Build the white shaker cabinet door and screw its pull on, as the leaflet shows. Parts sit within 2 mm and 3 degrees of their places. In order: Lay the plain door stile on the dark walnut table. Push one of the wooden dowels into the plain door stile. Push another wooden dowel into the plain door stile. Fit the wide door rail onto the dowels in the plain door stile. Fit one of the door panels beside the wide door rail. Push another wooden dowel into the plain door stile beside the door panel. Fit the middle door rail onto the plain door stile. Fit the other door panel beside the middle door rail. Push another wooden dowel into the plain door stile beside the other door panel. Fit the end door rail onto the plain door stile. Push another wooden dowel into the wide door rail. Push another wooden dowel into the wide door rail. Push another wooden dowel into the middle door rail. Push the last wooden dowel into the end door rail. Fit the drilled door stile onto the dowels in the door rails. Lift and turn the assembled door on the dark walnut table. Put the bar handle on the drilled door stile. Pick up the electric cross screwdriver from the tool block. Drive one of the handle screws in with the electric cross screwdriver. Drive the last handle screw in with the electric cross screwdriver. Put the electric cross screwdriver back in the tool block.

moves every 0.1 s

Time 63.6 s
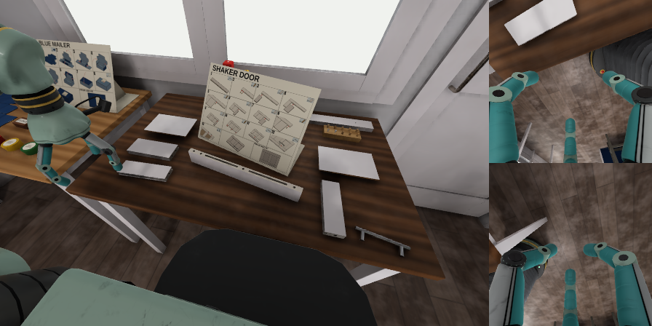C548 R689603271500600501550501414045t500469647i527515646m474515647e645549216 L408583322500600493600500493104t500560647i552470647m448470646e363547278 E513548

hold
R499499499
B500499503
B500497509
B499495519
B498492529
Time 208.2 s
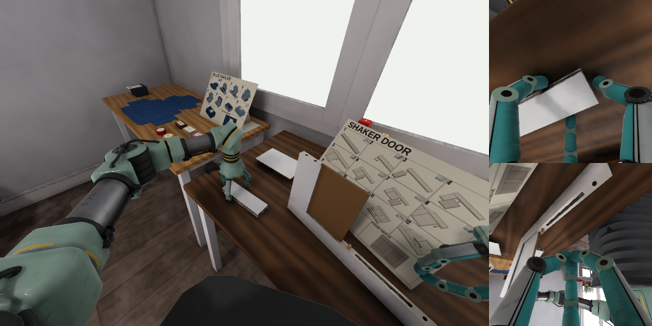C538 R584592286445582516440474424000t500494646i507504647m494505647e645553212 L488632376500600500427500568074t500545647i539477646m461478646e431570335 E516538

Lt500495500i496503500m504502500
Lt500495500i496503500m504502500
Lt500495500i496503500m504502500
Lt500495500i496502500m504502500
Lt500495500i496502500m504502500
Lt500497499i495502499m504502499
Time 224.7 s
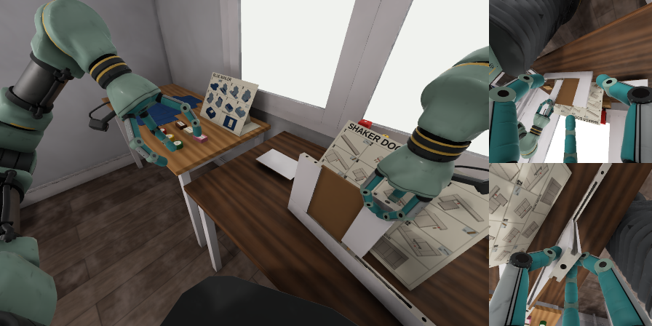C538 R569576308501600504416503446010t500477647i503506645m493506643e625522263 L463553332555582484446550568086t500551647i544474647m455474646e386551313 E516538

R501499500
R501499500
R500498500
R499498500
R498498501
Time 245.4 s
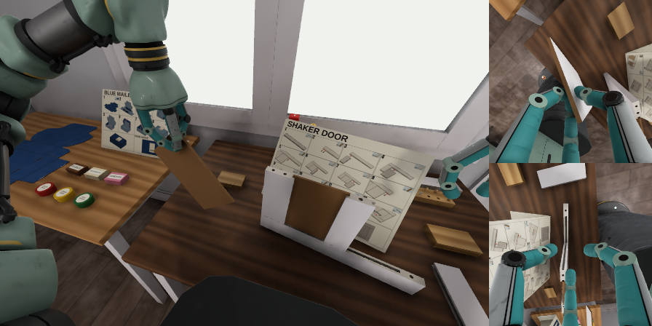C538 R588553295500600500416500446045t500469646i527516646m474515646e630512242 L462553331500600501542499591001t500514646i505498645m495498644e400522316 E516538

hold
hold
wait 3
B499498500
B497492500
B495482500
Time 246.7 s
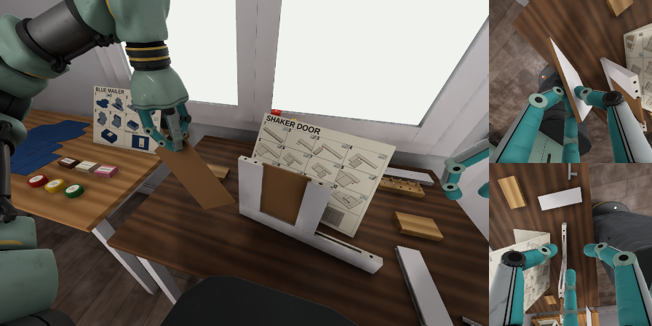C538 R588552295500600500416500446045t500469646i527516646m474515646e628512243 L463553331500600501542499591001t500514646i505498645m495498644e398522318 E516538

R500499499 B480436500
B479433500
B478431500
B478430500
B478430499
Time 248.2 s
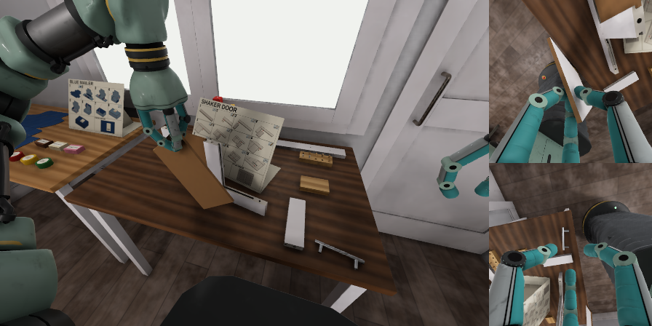C538 R587553296500600500416500446045t500469646i527516646m474515646e628512243 L462553332500600501542499591001t500514646i505498645m495498644e399522317 E516538

hold
hold
hold
hold
hold
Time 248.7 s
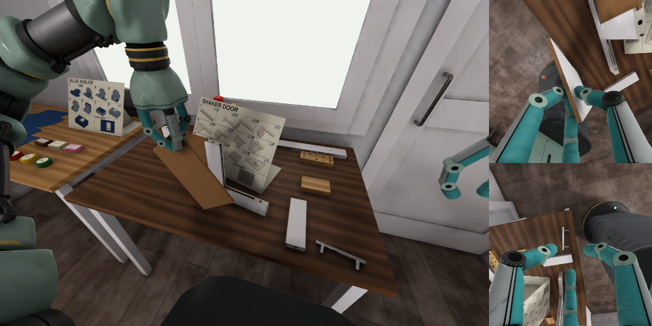C538 R588553295500600500416500446045t500469646i527516646m474515646e630512241 L463553332500600501542499591001t500514646i505498645m495498644e400522316 E516538

hold
hold
L508496502
L519493504
L536489508
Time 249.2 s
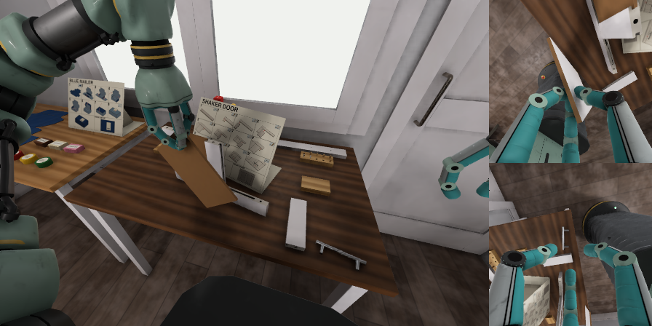C538 R588552295500600500416500446045t500469646i527516646m474515646e630512242 L465552332500600501542499591001t500514646i505498645m495498644e402522317 E516538

L550488512500500501500
L561489515502500504500
L566494516504500507500
L568503515507500512500
L566512514510500516500
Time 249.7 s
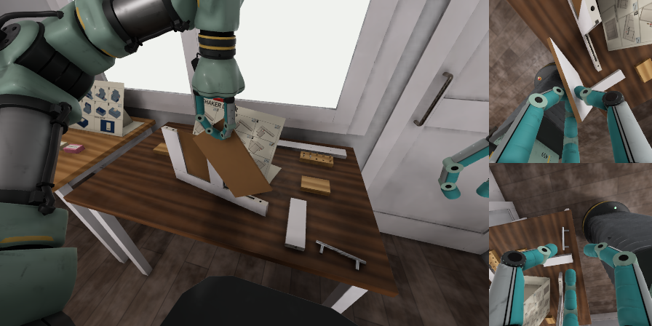C538 R588553295500600500416500446045t500469646i527516646m474515646e630512241 L489550339492600504542500591001t500514646i505498645m495498644e425514324 E516538

L559521512513500520500
L552527511515501522500
L545531509516501523500
L541533509515501524500
L538534508515500523500
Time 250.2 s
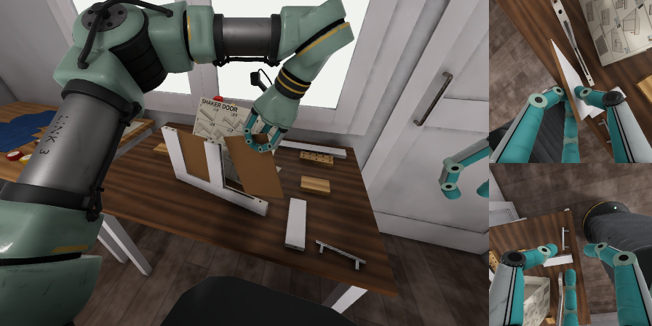C538 R588553295500600500416500446045t500469646i527516646m474515646e629512241 L508561344462590522544497590001t500514646i505498645m495498644e457509325 E516538

L536533508515500522500
L530528506513500519500
L523521504510500515500
L514512502506500509500
hold
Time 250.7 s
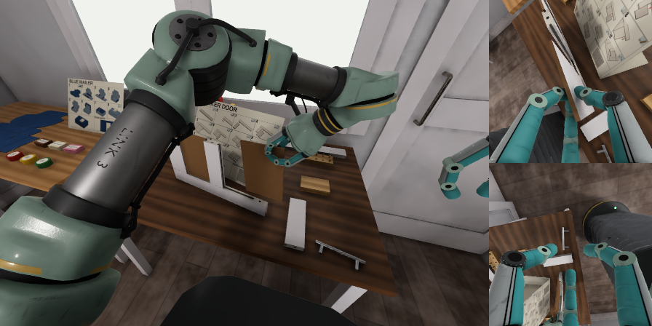C538 R588553295500600500416500446045t500469646i527516646m474515646e629512242 L518571347443575534544494589001t500514646i505498645m495498644e481512319 E516538

hold
hold
hold
hold
hold
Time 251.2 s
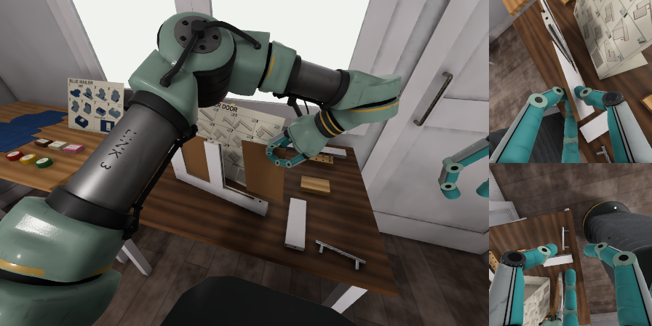C538 R588553295500600500416500446045t500469646i527516646m474515646e629512242 L518571347443574534545494589001t500514646i505498645m495498644e483512319 E516538

hold
L497498499
hold
hold
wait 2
L494501502501500501500
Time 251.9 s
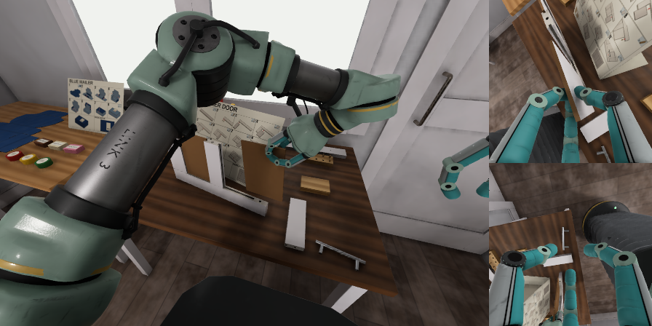C538 R588553295500600500416500446045t500469646i527516646m474515646e629512242 L518571347443575534545494589001t500514646i505498645m495498644e483512319 E516538

L488504505501500503500
L479509510501500504500
L472512514501501505500
L467514517501501506500
L466514517501500506500
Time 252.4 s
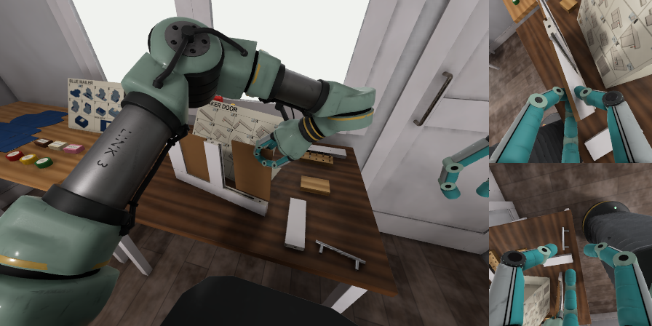C538 R588553295500600500416500446045t500469646i527516646m474515646e629512242 L509575352439571535546495589001t500514646i505498645m495498644e479513322 E516538

L471512514501500505500
L478509510501500504500
L486504506
hold
hold
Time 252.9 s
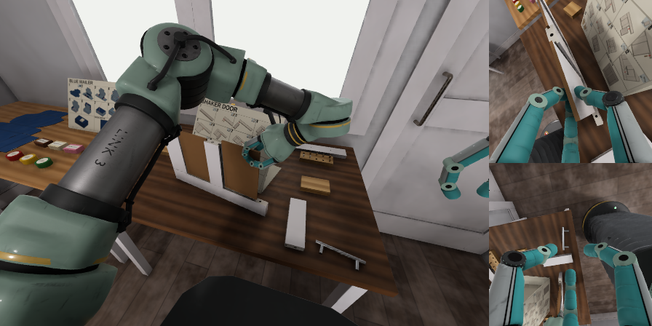C538 R588553295500600500416500446045t500469646i527516646m474515646e629512241 L502578356435567536546497589001t500514646i505498645m495498644e474515324 E516538

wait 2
L498499500
L497499500500500501500
hold
L496499500
L496498500
L496498501
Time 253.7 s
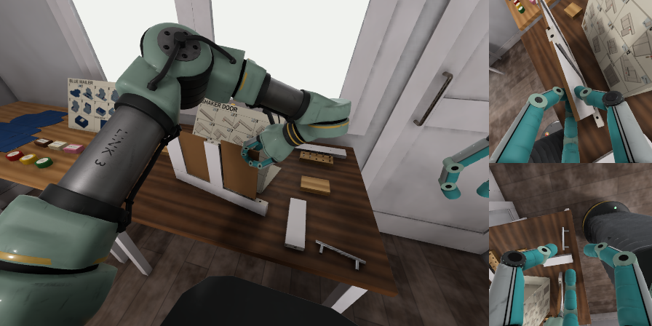C538 R588553295500600500416500446045t500469646i527516646m474515646e629512241 L502578356435567536546497589001t500514646i505498645m495498644e474515324 E516538

L496498501
hold
L498499500
L499499500
L499499501
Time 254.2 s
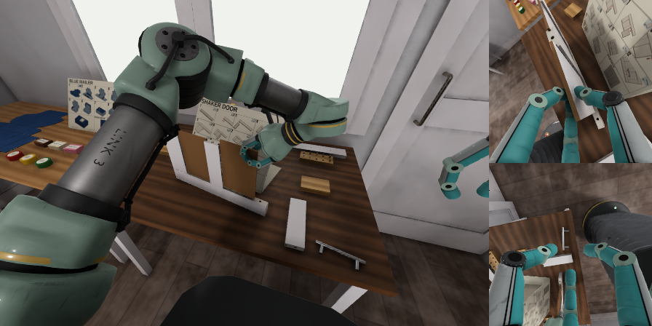C538 R588553295500600500416500446045t500469646i527516646m474515646e629512241 L501578357435567536546497589001t500514646i505498645m495498644e474515324 E516538

hold
L497498500
hold
L495498500500500499500
L495497500
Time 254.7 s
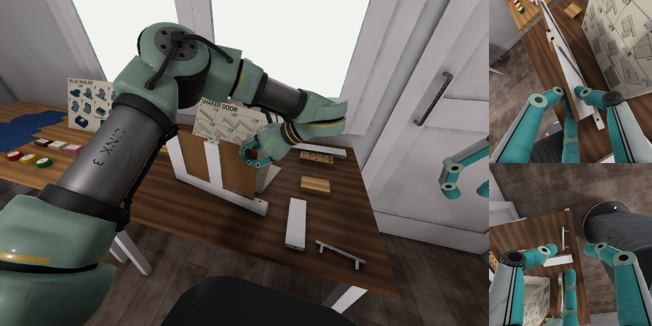C538 R588553295500600500416500446045t500469646i527516646m474515646e629512241 L500578357435567536546497589001t500514646i505498645m495498644e473515324 E516538

L495497501
L495497501499500499500
hold
hold
hold
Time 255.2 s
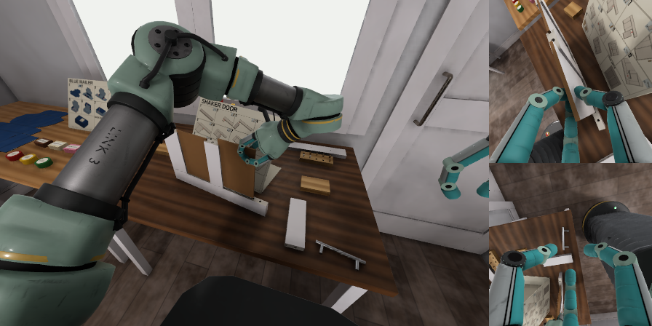C538 R588553295500600500416500446045t500469646i527516646m474515646e629512241 L499578358436568535546497589001t500514646i505498645m495498644e471514325 E516538

hold
L499500499500499499500
L499502499
L498503499
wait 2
L498500499
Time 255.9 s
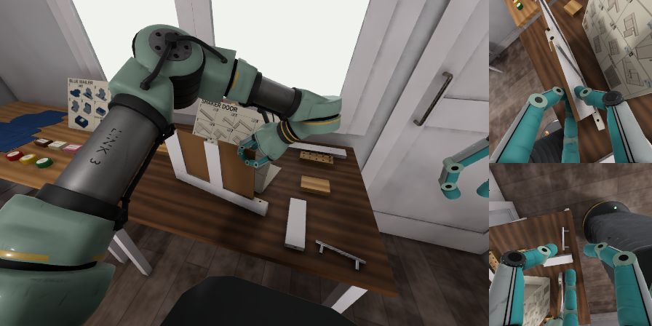C538 R588553295500600500416500446045t500469646i527516646m474515646e629512241 L499579358436569534545497589001t500514646i505498645m495498644e471515325 E516538

L498500498500501500500
hold
L499500499
L499500500501500500500
L499501500
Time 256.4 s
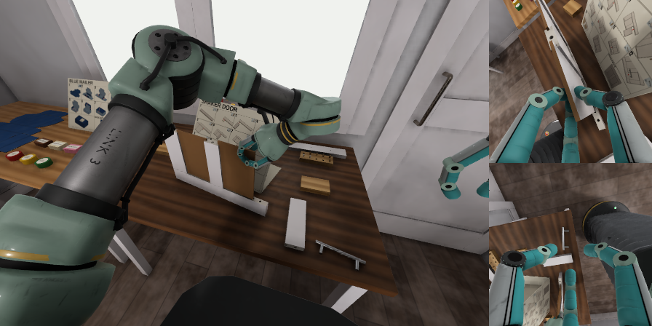C538 R588553295500600500416500446045t500469646i527516646m474515646e629512241 L499579357436569535546497589001t500514646i505498645m495498644e471515326 E516538

L499502499
L499503499
L499504499
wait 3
L498501499
L498499499500500500500
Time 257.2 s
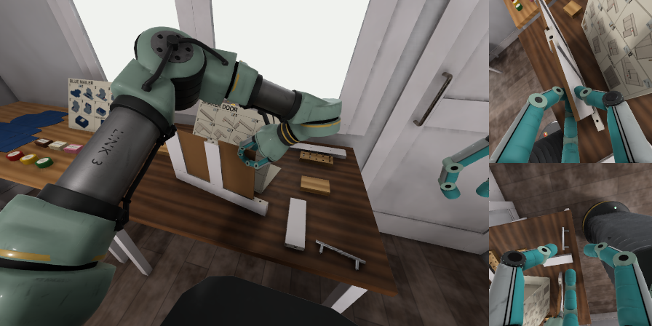C538 R588553295500600500416500446045t500469646i527516646m474515646e629512242 L500579358436568536545496589001t500514646i505498645m495498644e471516326 E516538

L498496499
L498495499
L499495499
hold
hold
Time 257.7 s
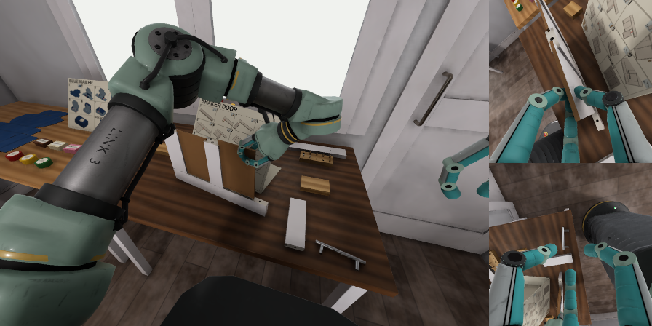C538 R588553295500600500416500446045t500469646i527516646m474515646e629512241 L499578358436568535545496589001t500514646i505498645m495498644e471515325 E516538

hold
L498498499
hold
L498498499501500500500
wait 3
L499500500500499500500
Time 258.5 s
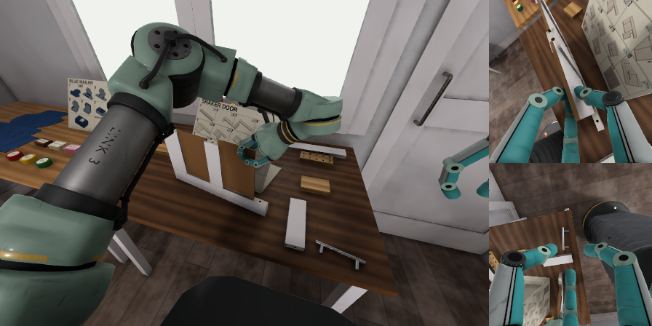C538 R588553295500600500416500446045t500469646i527516646m474515646e629512241 L499578358436568536545495589001t500514646i505498645m495498644e471515325 E516538

L500501500500498500500
hold
hold
hold
L498499498501501500500
L498500498
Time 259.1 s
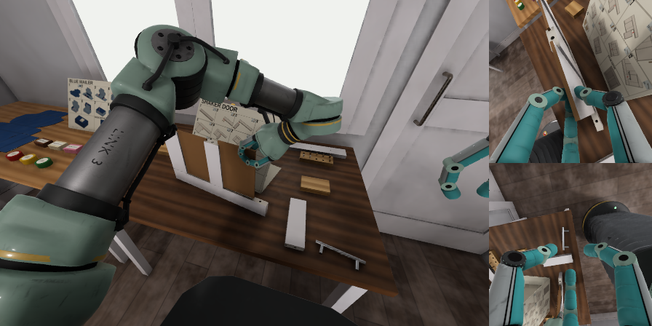C538 R588553295500600500416500446045t500469646i527516646m474515646e629512241 L500579358436568535544496590001t500514646i505498645m495498644e472515325 E516538

L498500498500502500500
hold
L498500498
L498499498500501500500
L498499498
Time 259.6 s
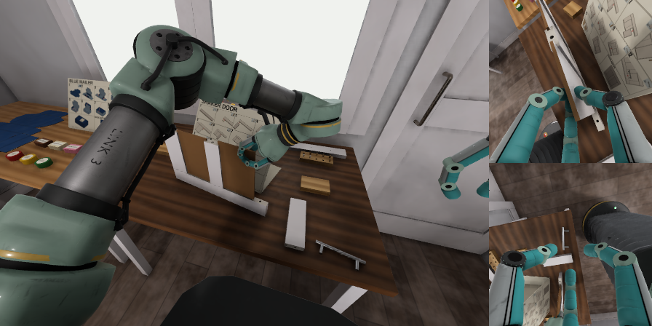C538 R588553295500600500416500446045t500469646i527516646m474515646e629512241 L499579357436568536545496589001t500514646i505498645m495498644e471515325 E516538

L498499499
L499500500501499500500
L499501500
L499502500
L499502499
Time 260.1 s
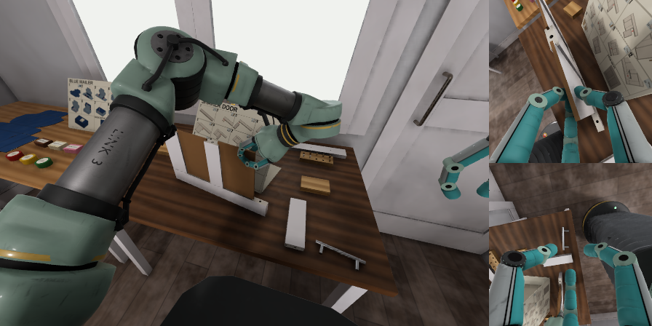C538 R588553295500600500416500446045t500469646i527516646m474515646e629512241 L499580357436568536545495589001t500514646i505498645m495498644e471516326 E516538

L499502499
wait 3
L499499499
hold
hold
R508506497500505500500t500508500i494496500m506496500 Lt500489494i486507491m513507491
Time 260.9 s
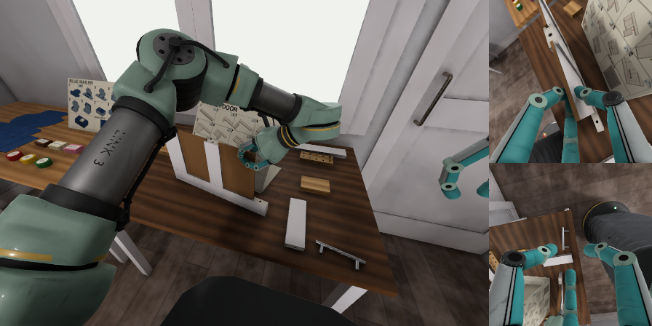C538 R588553295500600500416500446045t500469646i527516646m474515646e629512241 L499581357436568536545495589001t500514646i505498645m495498644e471516326 E516538

R519515494500510500500t500511500i490494500m510495500 Lt500501500i499500500m501500500
R537528490500518500500t500512500i490494500m510495500 Lt500501500i501499500m499499500
R551538486500525500500t500502499i498498499m502499499 Lt500502500i502499500m498499500
R561546483500530500500t500509496i489493494m511493494 Lt500503499i503499499m497499499
R566550482500533500500t500501500i498499500m501499500 Lt500508500i510494500m491495500
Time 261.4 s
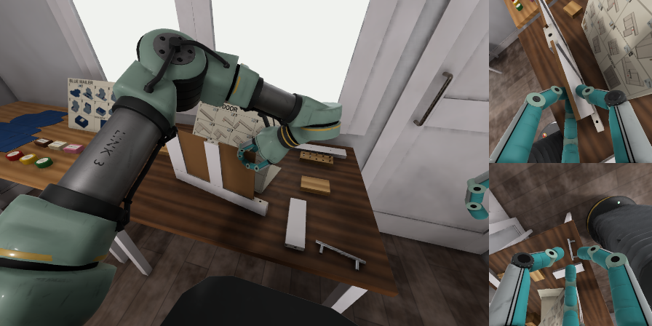C538 R600561293500600500407500463024t500480646i518510646m482510646e636522233 L500581357436568536545495589006t500518647i507497646m493496645e472516326 E516538

R567552482500534499500t500509497i489494495m511494495 L502495497t500510500i512492501m488493501
R568552482500534499500t500514493i483490490m517490490 L507490494t500505500m489493502
R567551482500533499500t500499502i502501503m498501503 L515481490t500499500i506495501
R565549482500532499500t500498502i501501502m499501502 L524472485t500498500
R555542484500527499500t500495503i505503504m495504504 L534461479
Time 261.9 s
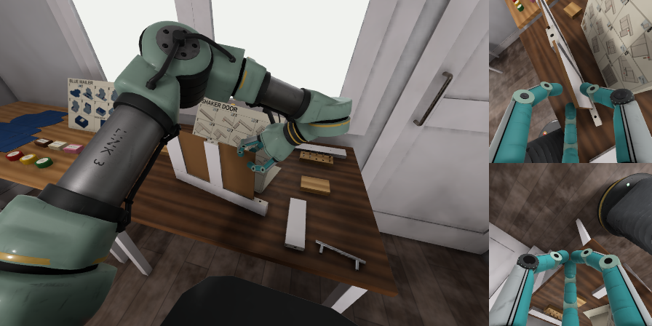C538 R629584286499600500401499512007t500487645i509505644m490505644e643539217 L503577355436568536545495589030t500524646i520488646m480489646e475514323 E516538

R542532487500522499500t500496502i505503503m495503503 L541452474499500500500
R525519492 L542444469498500498500i501500500
R512508496500507499500 L533442466496500494500
L499451468492500486500
L462466472488500479500
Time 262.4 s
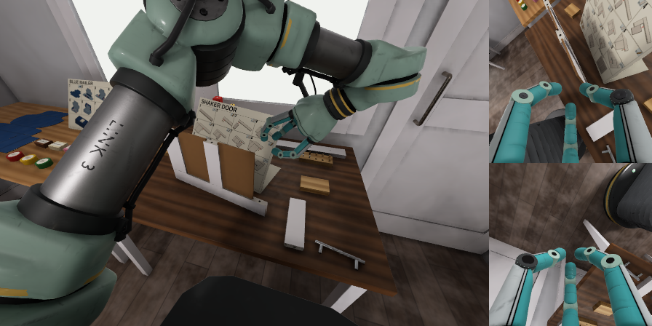C538 R640593283500600500405500531017t500483647i514508647m486508647e643545213 L517557344439572534545496589031t500524646i521488646m480489646e484501311 E516538

L430481479485500474500
L414490483484500472500
L410495486484500472500
L410497485484499472500
L413499485484499473500
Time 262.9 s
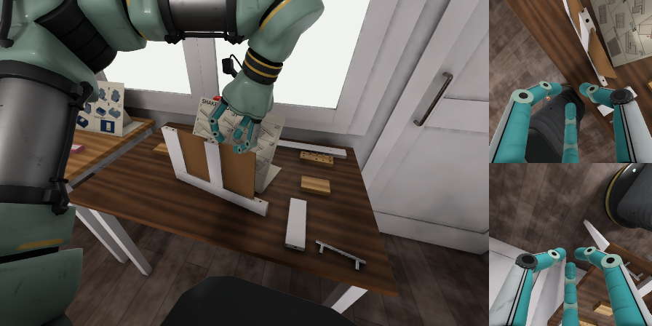C538 R640593283500600500405500531017t500483647i514508647m486508647e644545213 L493552337466592519545498589031t500524646i521488646m480489646e437502320 E516538

L416499486485499474500
R499499499 L428500488487500478500
L444500491490500483500
L466500493494500490500
L483499496
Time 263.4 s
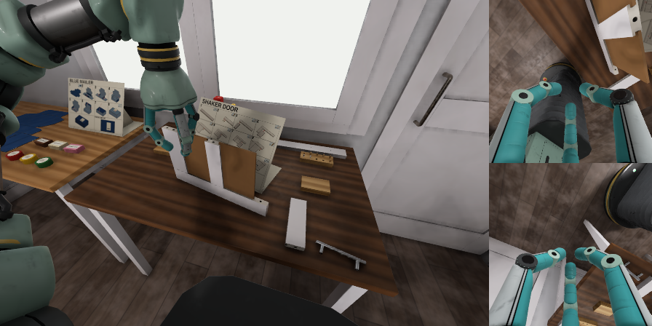C538 R641593283500600500405500531017t500483647i514508647m486508647e644545213 L465553332498600501544500590031t500524646i521488646m480489646e402517314 E516538

hold
hold
hold
hold
hold
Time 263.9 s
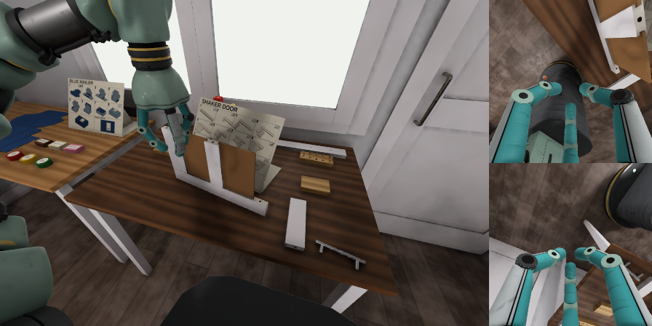C538 R641593283500600500405500531017t500483647i514508647m486508647e644545213 L463553332499600500544500590031t500524646i521488646m480489646e399517313 E516538

hold
R498497500
hold
hold
R498498499
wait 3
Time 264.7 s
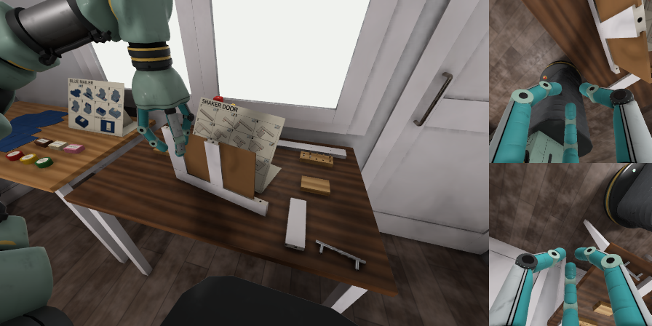C538 R640593283500600500405500531017t500483647i514508647m486508647e644545213 L463553332499600500544500590031t500524646i521488646m480489646e400517313 E516538

B500499503
B502498510
B504496522
B507494535
B508491546
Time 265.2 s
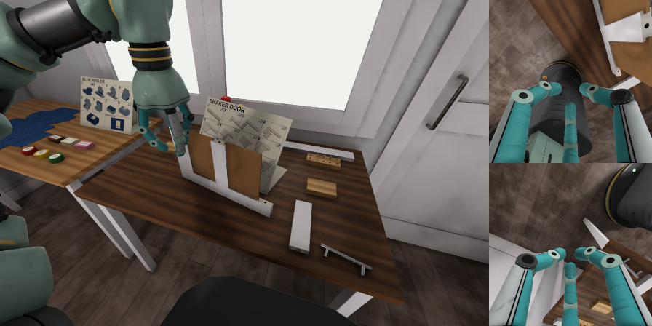C538 R640593283500600500405500531017t500483647i514508647m486508647e644545214 L463553332499600500544500590031t500524646i521488646m480489646e400517314 E516538

B510490556
B512488565
B514487573
B515486578
B516486582
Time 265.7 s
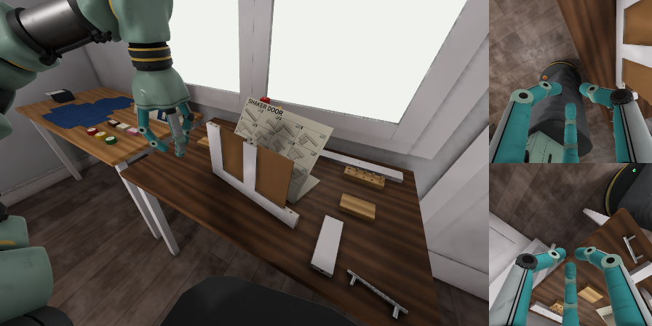C538 R640593283500600500405500531017t500483647i514508647m486508647e644545214 L463553332499600500544500590031t500524646i521488646m480489646e400517314 E516538

B516485584
B516485583
B515486581
B514487577
B513488571
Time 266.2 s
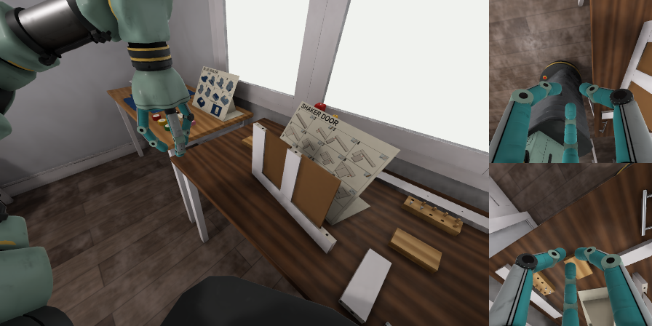C538 R640593283500600500405500531017t500483647i514508647m486508647e644545213 L463553332499600500544500590031t500524646i521488646m480489646e399517313 E516538

B512489563
B510490555
B508492545
B506494533
B504496520
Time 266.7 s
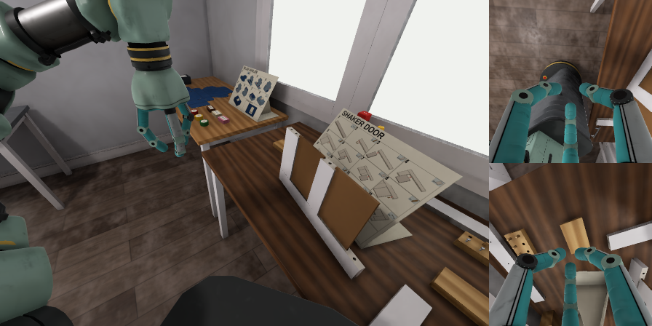C538 R640593283500600500405500531017t500483647i514508647m486508647e644545213 L463553331499600500544500590031t500524646i521488646m480489646e399517313 E516538

hold
hold
hold
hold
hold
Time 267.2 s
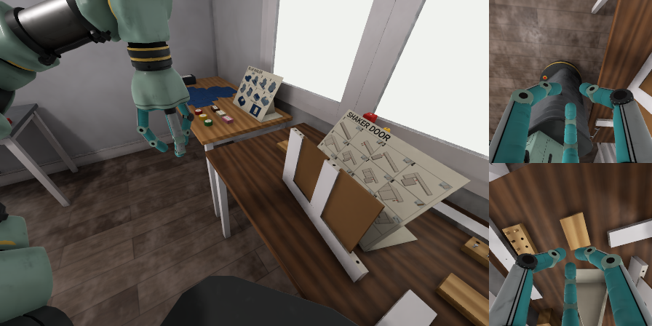C538 R640593283500600500405500531017t500483647i514508647m486508647e644545213 L463553332499600500544500590031t500524646i521488646m480489646e400517313 E516538

hold
E490501
E467502
E434505
E400507
